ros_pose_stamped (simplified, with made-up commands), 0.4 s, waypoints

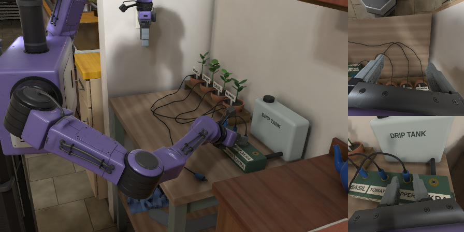R 690 -9 82, 78 45 -44, 51 -86 2, 32. L 392 437 314, 0 0 -100, 0 100 0, 94. Base. Camera 271 -1016 696, 16 88 -45, 99 -16 4
right_pose: {position: {x: 0.6897, y: -0.0086, z: 0.0817}, orientation: {x: -0.815, y: -0.230, z: -0.515, w: 0.132}}
right_gripper: {position: 0.0316}
left_pose: {position: {x: 0.3918, y: 0.4372, z: 0.3137}, orientation: {x: 0.000, y: 1.000, z: 0.000, w: 0.000}}
left_gripper: {position: 0.0940}
base: {forward: 0.0000, left: 0.0000, turn_left: 0.000}

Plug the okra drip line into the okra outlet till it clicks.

right_pose: {position: {x: 0.6439, y: -0.0418, z: 0.1017}, orientation: {x: -0.798, y: -0.452, z: -0.395, w: 0.049}}
left_pose: {position: {x: 0.3918, y: 0.4371, z: 0.3138}, orientation: {x: 0.000, y: 1.000, z: 0.000, w: 0.000}}
